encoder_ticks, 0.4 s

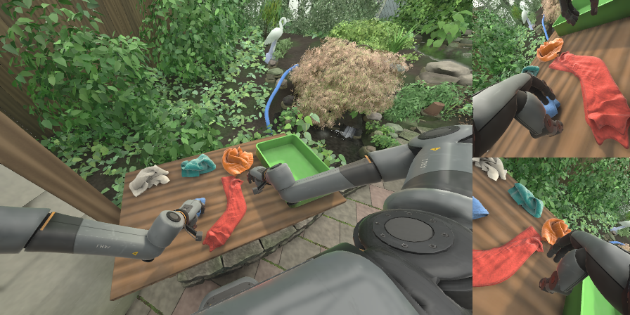R joints 50 84 -98 125 5 -41 97, 469 -239 133, -1 0 -100, 100 9 -1, 45, tips 16 16 124, 26 77 125, 6 78 125, -15 78 121. L joints 79 48 -128 119 -4 -45 115, 423 38 100, 2 0 -100, -86 51 -1, 45, tips 16 -16 123, 26 -78 125, 6 -78 125, -15 -78 121. Torso joints 773. Base. Camera 125 -26 747, 64 -23 -73, -33 -94 0
2613,2998,936,3467,2102,1578,3152,45,16,16,124,26,77,125,6,78,125,-15,78,121,2947,2599,588,3398,1998,1535,3355,45,16,-16,123,26,-78,125,6,-78,125,-15,-78,121,773,0,0,2048

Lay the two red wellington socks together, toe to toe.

2614,2999,936,3467,2103,1579,3151,45,17,17,124,26,77,125,6,78,125,-15,77,121,2897,2616,592,3418,1895,1580,3280,48,16,-15,123,26,-78,125,6,-79,125,-15,-79,121,772,0,0,2048
